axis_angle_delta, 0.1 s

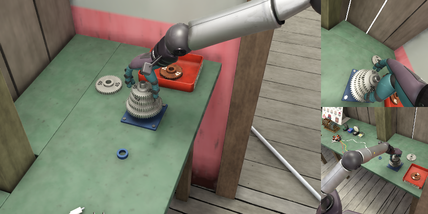R 708 118 108, 1 0 -100, 99 16 1, 76, tips 16 1 125, 24 92 126, 6 92 125, -10 42 58, -21 41 52. Camera 89 660 841, 51 -50 -70, -71 -70 -1

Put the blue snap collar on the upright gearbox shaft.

position: 0.0 -0.1 0.0; gripper: 7.6; thumb: -0.1 0.0 0.0; index: 0.0 0.0 0.0; middle: 0.0 0.0 0.0; ring: 0.0 -0.1 0.5; little: 0.0 -0.1 0.5
